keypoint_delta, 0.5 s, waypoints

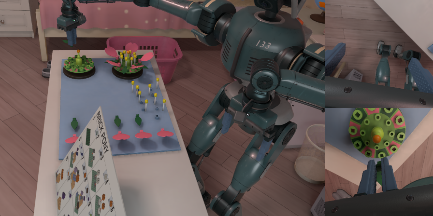R -319 722 1345, 1 100 -1, -50 -1 -86, 10. L 271 600 656, 0 100 0, -64 0 77, 110. Base. Camera 858, 6 61 79, 99 -10 0

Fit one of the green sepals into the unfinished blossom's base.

R493542503492499493501500512 L500500500 B500500500
